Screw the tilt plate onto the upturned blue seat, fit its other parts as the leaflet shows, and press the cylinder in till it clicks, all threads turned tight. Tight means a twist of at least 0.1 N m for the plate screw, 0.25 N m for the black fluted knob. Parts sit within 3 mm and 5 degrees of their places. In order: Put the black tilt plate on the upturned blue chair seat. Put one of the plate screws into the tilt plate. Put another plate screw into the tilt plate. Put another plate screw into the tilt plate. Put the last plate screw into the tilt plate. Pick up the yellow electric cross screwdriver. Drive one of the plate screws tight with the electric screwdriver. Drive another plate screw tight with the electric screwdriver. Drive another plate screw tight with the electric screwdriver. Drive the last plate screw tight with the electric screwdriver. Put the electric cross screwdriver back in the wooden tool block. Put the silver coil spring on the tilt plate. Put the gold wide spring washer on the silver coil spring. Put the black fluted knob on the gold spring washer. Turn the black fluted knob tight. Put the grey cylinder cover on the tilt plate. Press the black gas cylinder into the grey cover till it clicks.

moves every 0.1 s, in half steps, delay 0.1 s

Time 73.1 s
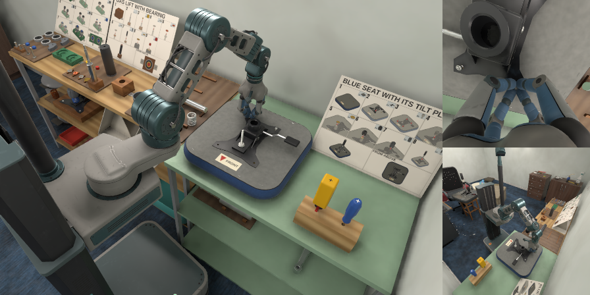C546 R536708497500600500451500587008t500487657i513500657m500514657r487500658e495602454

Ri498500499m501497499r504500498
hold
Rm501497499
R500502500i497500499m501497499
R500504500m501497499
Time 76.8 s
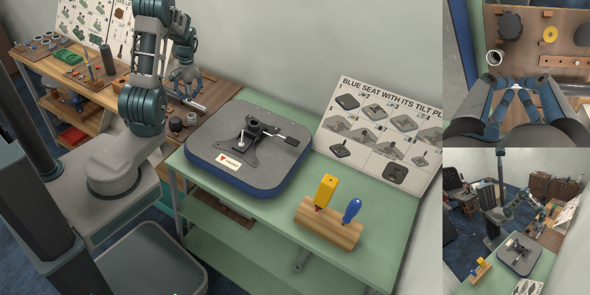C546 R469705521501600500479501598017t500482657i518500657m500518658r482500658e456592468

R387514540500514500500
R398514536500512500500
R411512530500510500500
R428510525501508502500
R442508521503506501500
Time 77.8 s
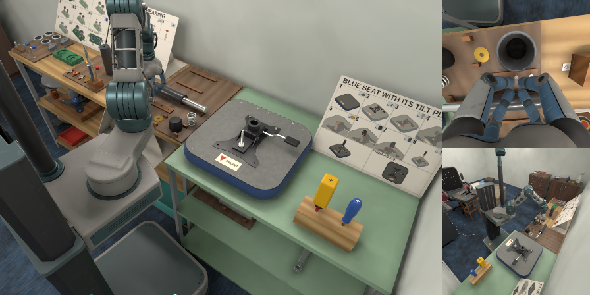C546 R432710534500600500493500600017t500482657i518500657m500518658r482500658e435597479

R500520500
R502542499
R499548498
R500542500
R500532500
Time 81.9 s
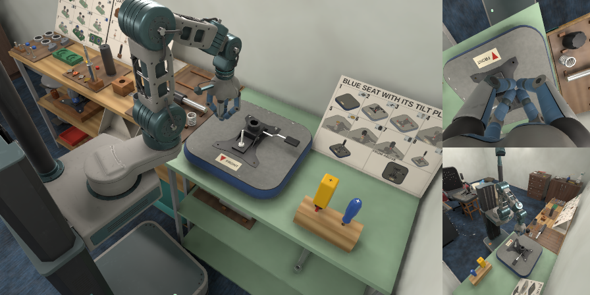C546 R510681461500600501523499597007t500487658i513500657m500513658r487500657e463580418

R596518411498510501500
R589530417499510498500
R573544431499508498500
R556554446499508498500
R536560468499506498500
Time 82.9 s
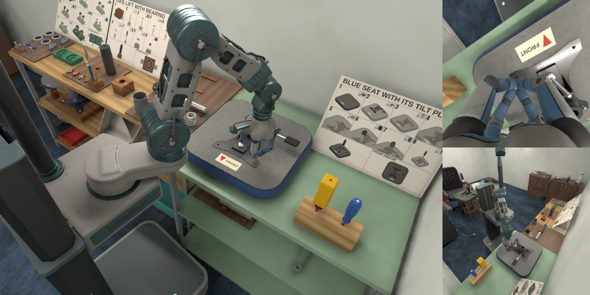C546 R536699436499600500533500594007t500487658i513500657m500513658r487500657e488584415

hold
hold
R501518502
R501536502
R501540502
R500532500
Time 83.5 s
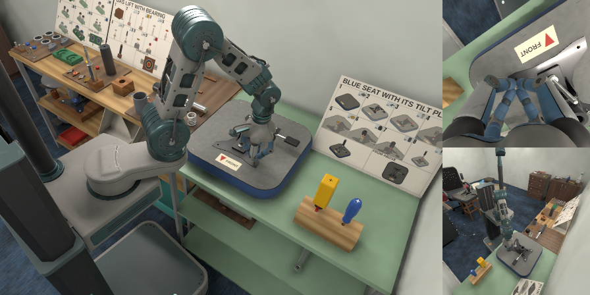C546 R536703436499600500533500594007t500487658i513500657m500513658r487500657e490585417

R498524501
R500516500
R500508500
hold
hold
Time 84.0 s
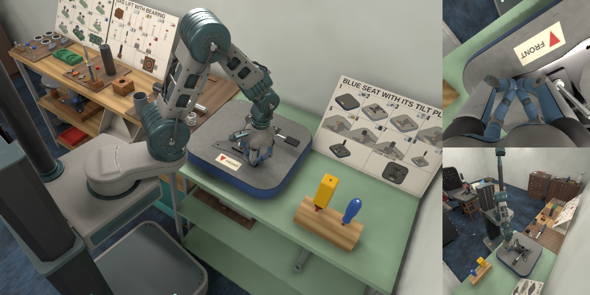C546 R536708436500600500533500594007t500487658i513500657m500513658r487500657e494587419

hold
R500502500
R500504500
R500504500
R500504500
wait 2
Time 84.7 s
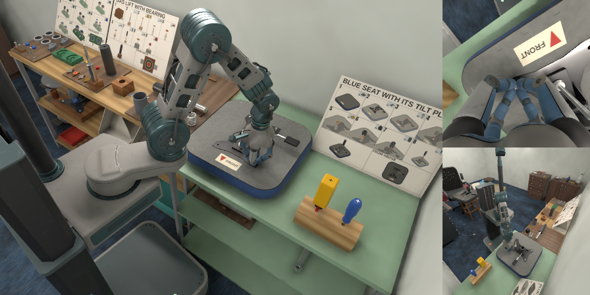C546 R536709436500600500533500594007t500487658i513500657m500513658r487500657e495588419

hold
Rt500501499i499500499m500498499r501500499
Rt500501500i499500500m500501500r499500500
Rt500498500i502500500m500502500r498500500
Rt500495500i504500500m500504500r496500500
Rt500496500i504500500
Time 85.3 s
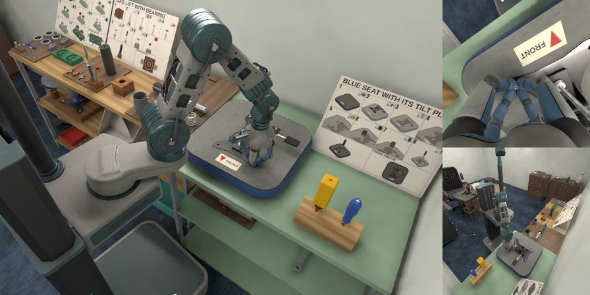C546 R536709436500600500533500594010t500486658i514500658m500515658r485500657e495588419

Rt500497500m500503500
hold
hold
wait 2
R498470501500498500500
R495438504500492500500
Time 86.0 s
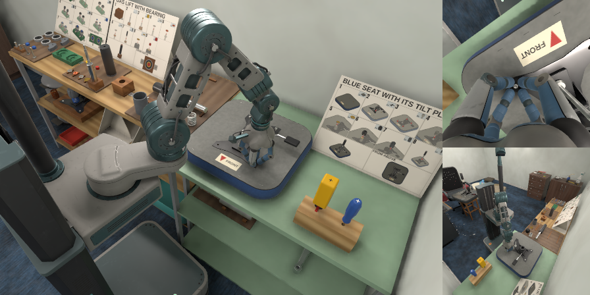C546 R536709436500600500533500594017t500482658i518500658m500518658r482500657e495588419

R485412513500486500500
R474402525500484500500
R456402541500480500500
R438410557501478502500
R424426570499478503500
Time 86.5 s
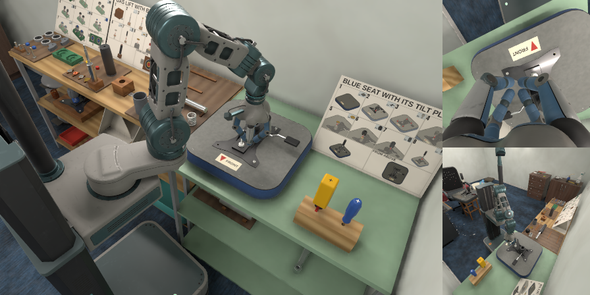C546 R529685443501600500519500598017t500482658i518500658m500518658r482500657e477581414

R416444579499478503500
R409462583501478502500
R406474587501478502500
R404484587500478500500
R406492588500478500500
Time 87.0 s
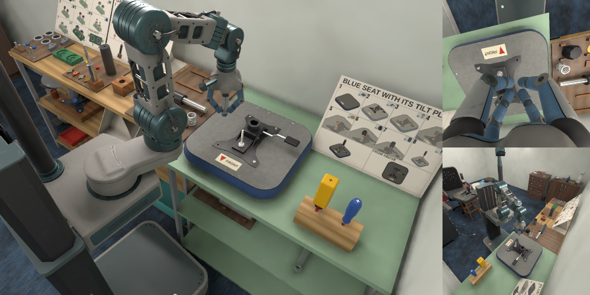C546 R506673464500600500500500600017t500482658i518500658m500518658r482500657e461580414

R406500587501478502500
R406506587501478502500
R406512587501478502500
R406516587501478502500
R408520586500478500500
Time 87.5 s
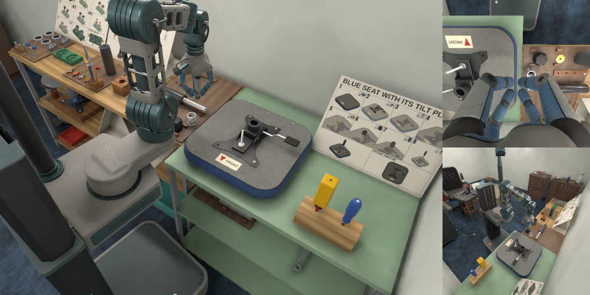C546 R481675487500600500480500598017t500482658i518500658m500518658r482500657e456580424

R408524586500478500500
R408528586503478501500
R409532583503478501500
R410536581502478499500
R410540581502478499500
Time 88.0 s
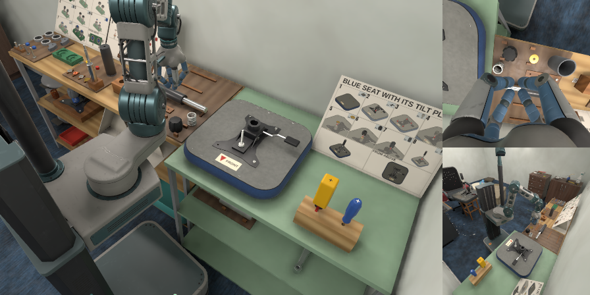C546 R457682509500600499461501592017t500482658i518500658m500518658r482500657e451582444

R413546582503480501500
R416550579501480502500
R419554576502480499500
R426558570502480499500
R438558557503482501500
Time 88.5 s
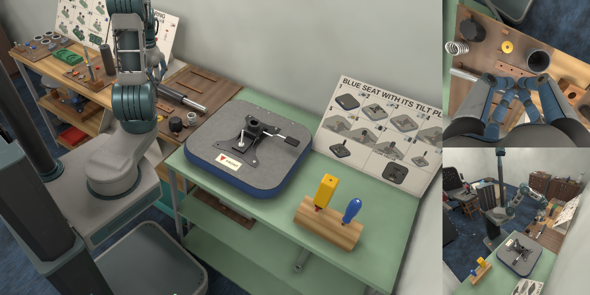C546 R434695530500600499444501583017t500482658i518500658m500518658r482500657e440590468

R452558547503484501500
R468556531503488501500
R481550521503490501500
R494530508
R501510502502498499500
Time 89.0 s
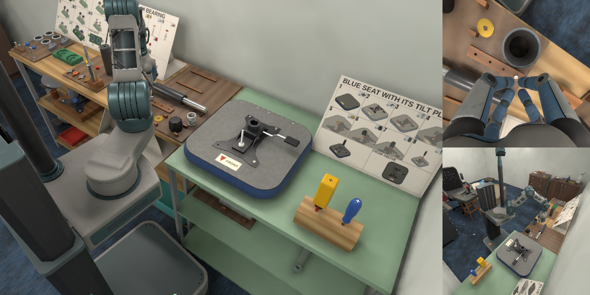C546 R423709539500600499434500575017t500482658i518500658m500518658r482500657e432600482

hold
hold
hold
R502522499
R502542499
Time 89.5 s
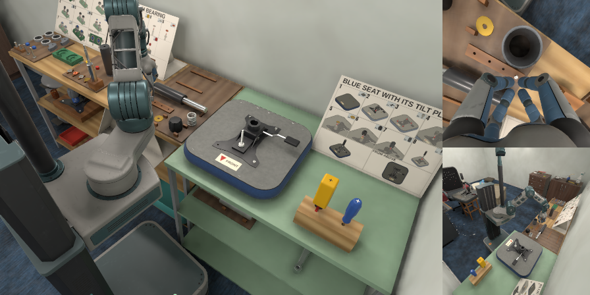C546 R424710539500600500434500575017t500482658i518500658m500518658r482500657e432601483

R502548499
R502540499
R500532500
R500524500
R500514500
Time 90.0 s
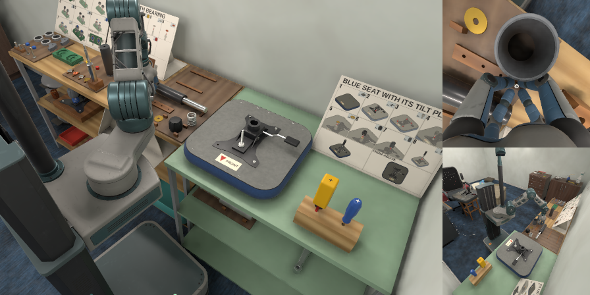C546 R424721539500600500434500575017t500482658i518500658m500518658r482500657e431606487

hold
hold
Rt500505500i495500500m500495500r505500500
hold
Rt500505500i499500500m500495500r505500500
Rt500505500m500495500r505500500
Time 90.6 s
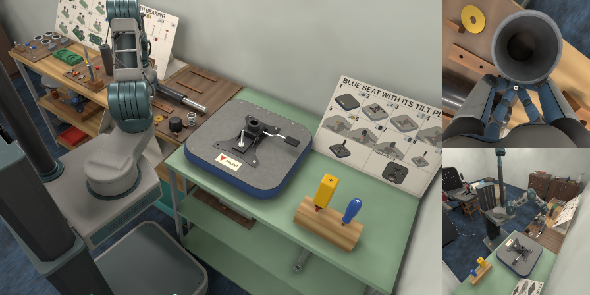C546 R424722539500600500434500575011t500485658i516500658m500515658r485500658e431607488

Rt500501500m500499500r505500500
Rt500502498i495500498m500496498r503500498
Rt500502498
hold
hold
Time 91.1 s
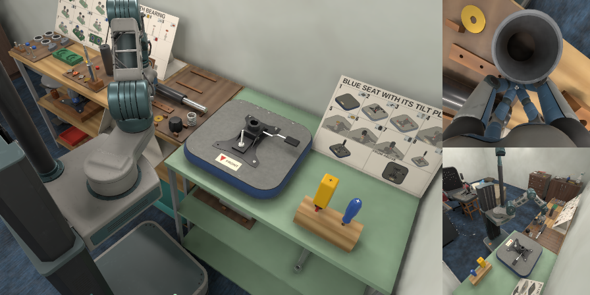C546 R424722540500600500434500575007t500487657i515500657m500513658r488500658e431607488

R502488499i498500499
R502470499
R500446500
R503428495500504500500
R516414484500510500500
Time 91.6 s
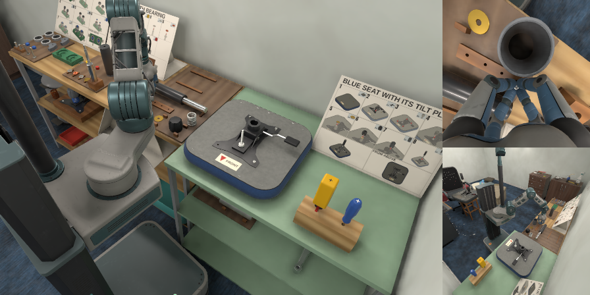C546 R424716539500600500434500575007t500487657i514500657m500513658r487500657e432604485

R532408469500516500500
R556424445498520501500
R576446423498522501500
R587468411498522501500
R591482408498522501500
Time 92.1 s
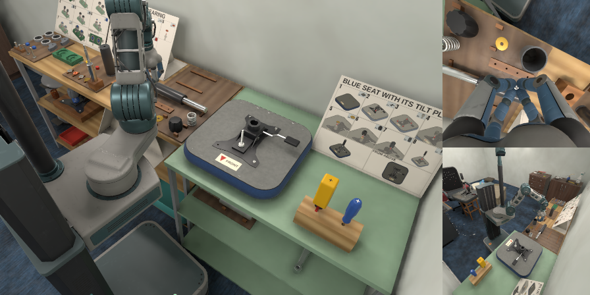C546 R435696528500600501446499584007t500487657i514500657m500513658r487500657e439590469

R591492408498522501500
R591498408497522499500
R590502406497522499500
R590504406498522501500
R591506408500522500500
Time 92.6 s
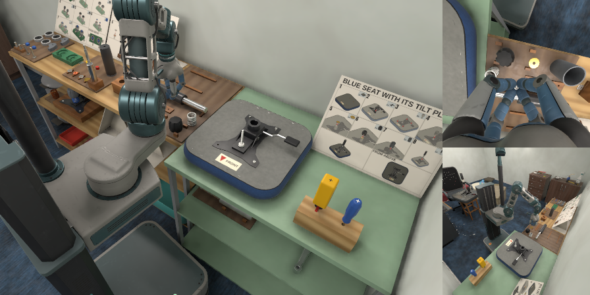C546 R456694507500600501462499592007t500487657i514500657m500513658r487500657e452583448

R591508408498522501500
R591510408497522499500
R589510411497522499500
R587510411500522500500
R582510415500520500500
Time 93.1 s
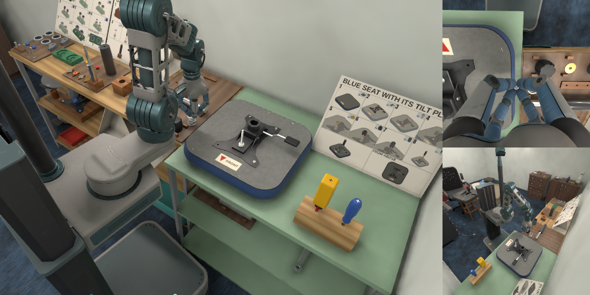C546 R482696480500600500483500599007t500487657i514500657m500513658r487500657e461581432

R573510426499518498500
R564508436497516499500
R552506446498512501500
R543506457500510500500
R524504476
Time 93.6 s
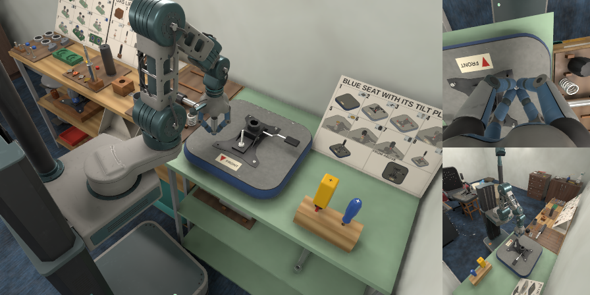C546 R501698461499600500498500600007t500487657i514500657m500513658r487500657e468581423

hold
R500500500
hold
hold
R500516500
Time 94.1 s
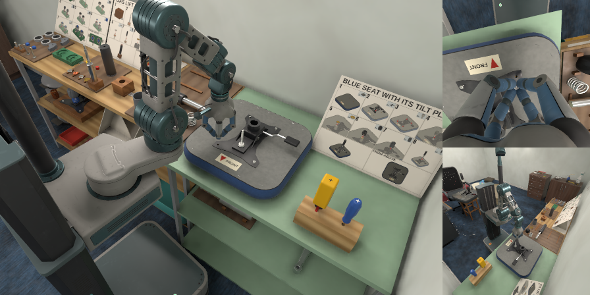C546 R504699458500600500501500600007t500487657i514500657m500513658r487500657e470581422

R500532500
R500538500
R500532500
R500524500
R500516500
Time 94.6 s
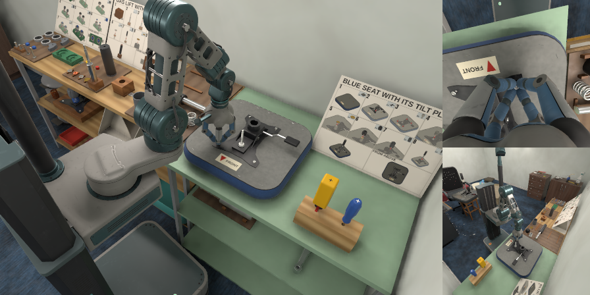C546 R504706458500600500501500600007t500487657i514500657m500513658r487500657e475582427

R500508500
hold
hold
R500498500
R500494500
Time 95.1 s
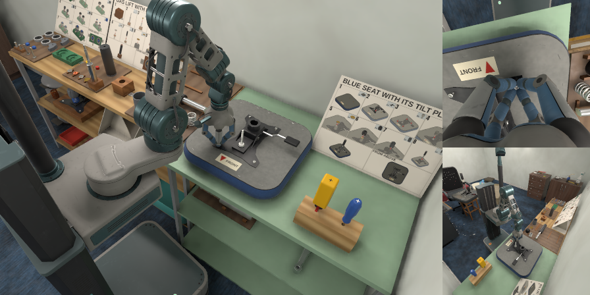C546 R504708458500600500501500600007t500487657i514500657m500513658r487500657e476583429

R501496502
R501498504
hold
hold
R500502500
R500504500
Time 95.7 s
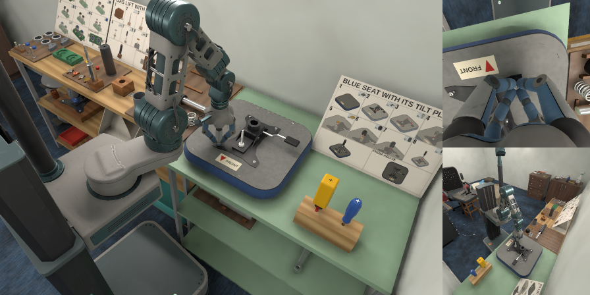C546 R504707459500600500501500600007t500487657i514500657m500513658r487500657e476583429

R500504500
R499504498
hold
hold
hold
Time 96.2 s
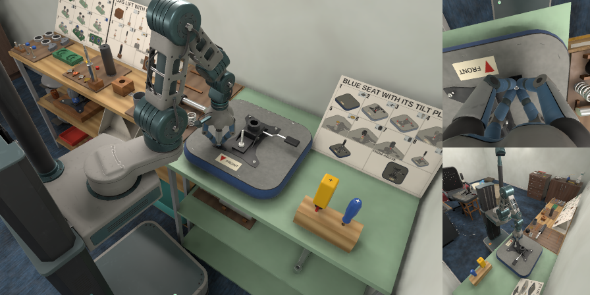C546 R504708458500600500501500600007t500487657i514500657m500513658r488500657e476583429

R500498500
R500494500
R498496501
R496498499
R497500499
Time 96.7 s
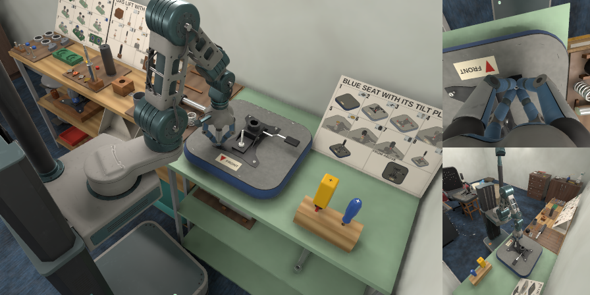C546 R504707458500600500501500600007t500487657i514500657m500513658r487500657e476583429

hold
R500502500
R500504500
hold
R500504500
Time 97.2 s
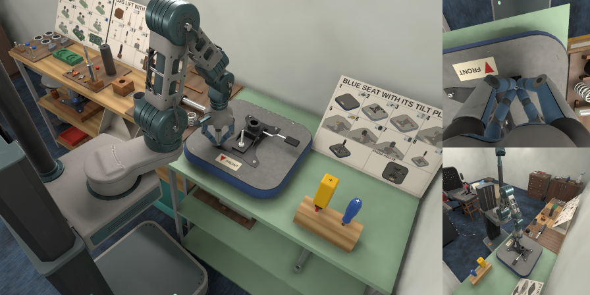C546 R503708458500600500501500600007t500487657i514500657m500513658r487500657e476583429

hold
hold
hold
R499502498
R500504500
R500506500
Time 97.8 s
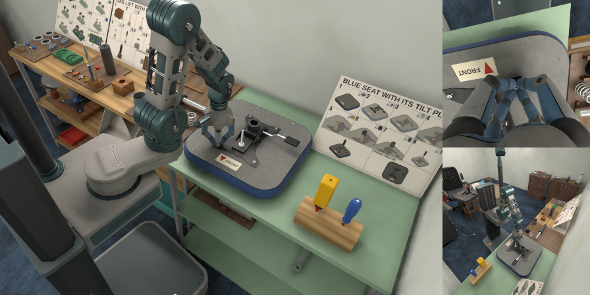C546 R503708458500600500501500600007t500487657i514500657m500513658r487500657e476583429

hold
R500502500
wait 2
Ri499499499m499497498r502500499
Rt500501500i499500500m500499500r501500500
Rt500499500i501500500m500501500r499500500
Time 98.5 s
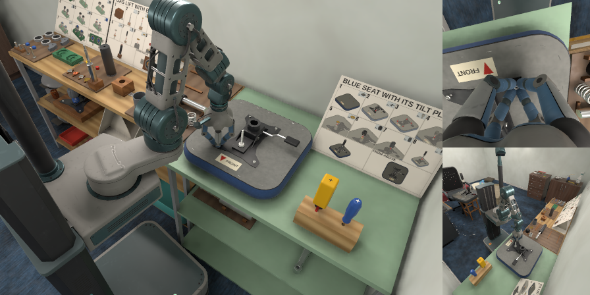C546 R503709458500600500501500600007t500487657i515500657m500513658r487500657e477583430

Rt500497500i503500500m500503500r497500500
Rt500496500i504500500m500504500r496500500
Ri503500500
Ri501500500
hold
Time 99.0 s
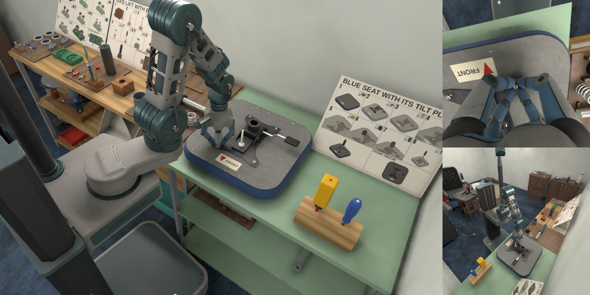C546 R503709458500600500501500600015t500483658i518500657m500517658r484500657e477583430

Rr499500500
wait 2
R500468500
R503434497500502500500t500494500i505500500m500506500r494500500
R519408481500508500500t500482500i517500500m500517500r482500500
R539404463500514500500t500481500i519500500m500519500r481500500
R562412443498518501500
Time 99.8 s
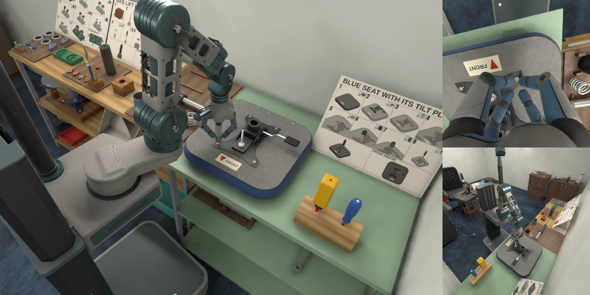C546 R504700458500600500502500600022t500479658i520500657m500520658r480500657e469581421

R579426425499520503500
R589438415499520503500r497500500
R594446412500520500500
R596454411500520500500
R597460408498520501500
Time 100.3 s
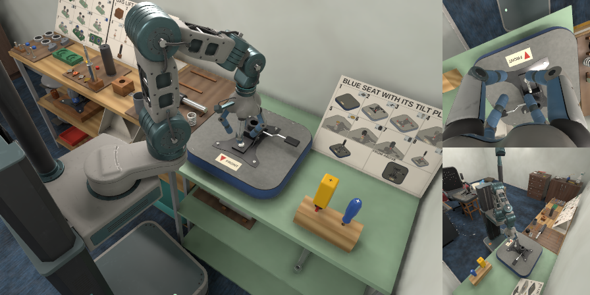C546 R525678438500600501520499598056t500462658i538500657m500537658r463500657e468580408

R597464408498520501500
R597466408499520498500
R597468408499520498500
R597472408499520498500
R596474411499518498500
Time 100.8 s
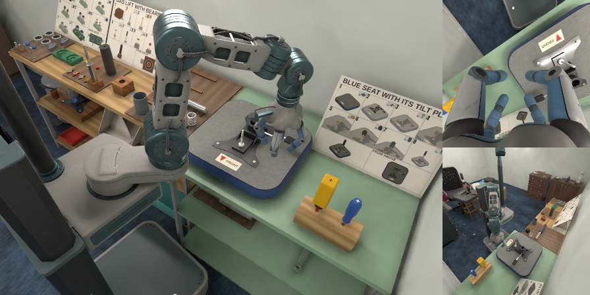C546 R548669416500600500536500593056t500462658i538500657m500537658r463500657e483582402

R592476414499518498500
R582480422500516500500
R573484433500514500500
R560488445499512498500
R547492458499510498500
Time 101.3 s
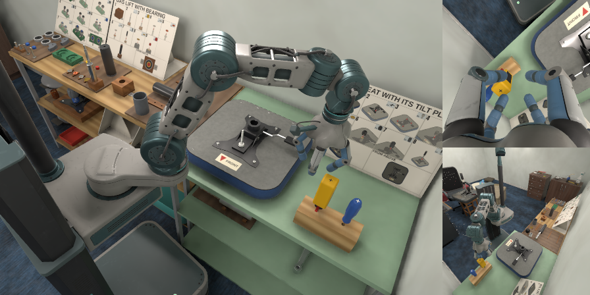C546 R573662392499600500551500586056t500462658i538500657m500537658r463500657e502589394

R526496477499506498500
R510498493
hold
hold
hold
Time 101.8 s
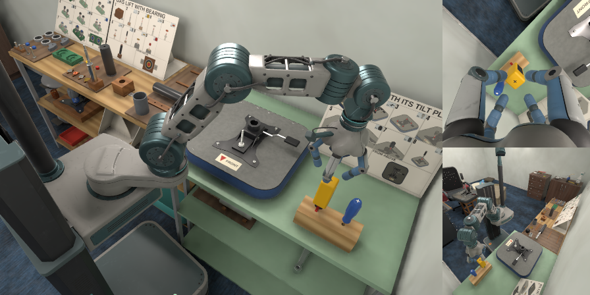C546 R579661386500600500555500583056t500462658i538500657m500537658r462500657e508593391

R508498499
R515504500499502498500
R513536500
R506570500502502499500
R500582500502502499500
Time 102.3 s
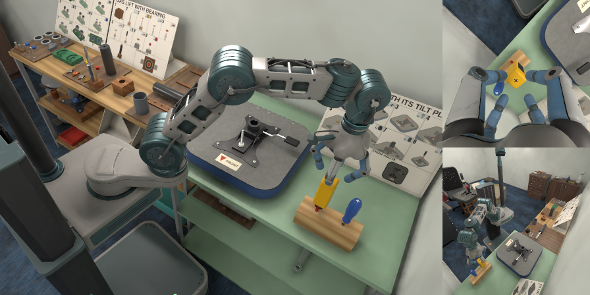C546 R582666386500600500556500583056t500462658i538500657m500537658r462500657e509594391

R500580500
R498570501
R500560500
R500548500
R500536500
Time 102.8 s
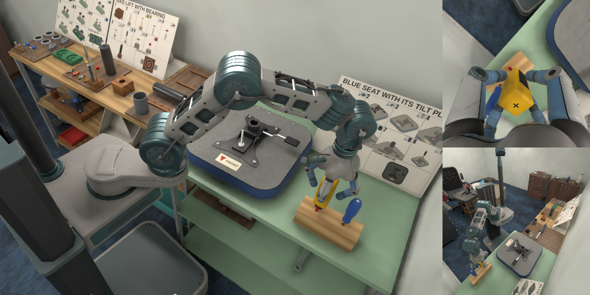C546 R582685386500600501557499582056t500462658i538500657m500537658r462500657e513597390

R498520501
hold
hold
Rt500506500i495500500m500494500r505500500
hold
Rt500506500i495500500m500494500r505500500
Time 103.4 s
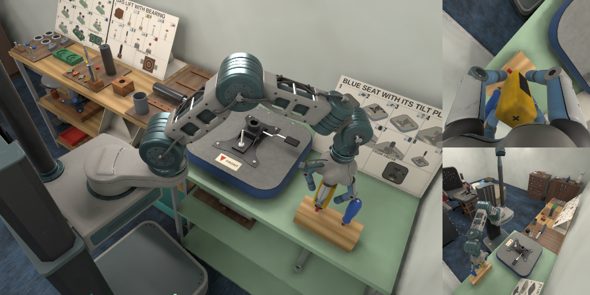C546 R582689386501600501557499582054t500463658i537500657m500537658r463500657e514598390

Rt500506500i495500500m500494500r505500500
Rt500506500i495500500m500494500r505500500
Rt500506500i495500500m500494500r505500500
Rt500501499i495500500m500499499r505500500
Rt500503498i498500499m500495498r501500499
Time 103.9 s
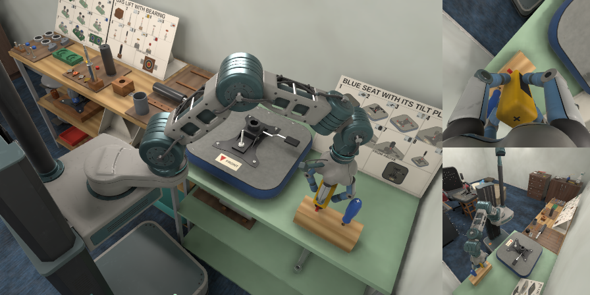C546 R582689386501600501557499582039t500472659i530500658m500530659r471500658e514598390

Rt500514494i482500492m500478490r518500492
Rt500525487i466500480m500462478r534500480
Rt500532481i456500470m500453467r544500470
Rt500531482i457500471m500454468r542500471
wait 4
R500496500
hold
hold
hold
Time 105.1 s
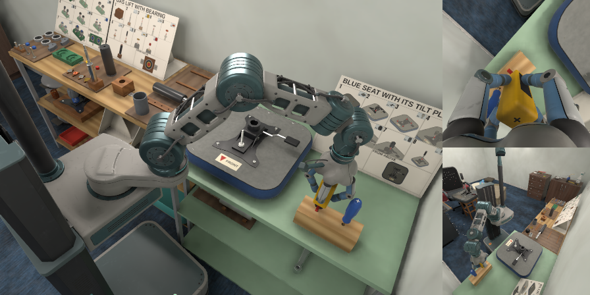C546 R582689386501600501557499582035t500474657i527500657m500528658r473500657e514598390

R500468500
R500434500
R500406500
R498392501
R492384509
